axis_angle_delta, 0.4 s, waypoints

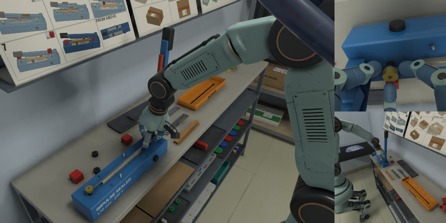R 471 -1 929, 29 -4 -96, 60 78 15, 27, tips 0 -22 147, 18 11 147, -19 10 146. Base. Camera 51 498 1489, 47 -68 -57, -82 -58 1

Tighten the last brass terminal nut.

position: -0.1 0.1 -0.1; rotation: -0.50 0.87 0.04 0.1; gripper: 1.7; thumb: 0.0 0.5 0.0; index: -0.4 -0.3 0.0; middle: 0.4 -0.2 0.0
base: 0.0 0.0 0.0
